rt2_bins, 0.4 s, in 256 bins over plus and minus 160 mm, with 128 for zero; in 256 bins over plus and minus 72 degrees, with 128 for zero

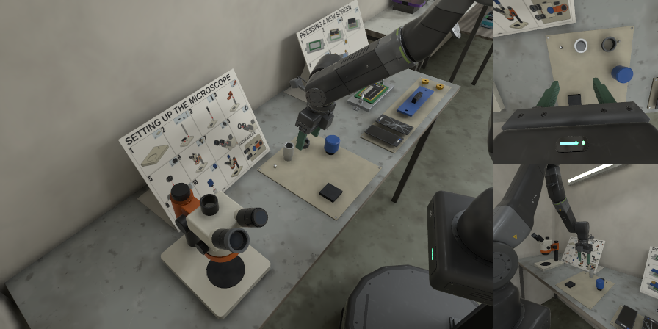R 532 -152 929, 14 -6 -99, -40 -92 -1, 66. Base. Camera 443 575 1564, 25 -65 -72, -94 -33 -3

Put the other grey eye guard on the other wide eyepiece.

0 144 55 90 132 138 128 102 128 128 128
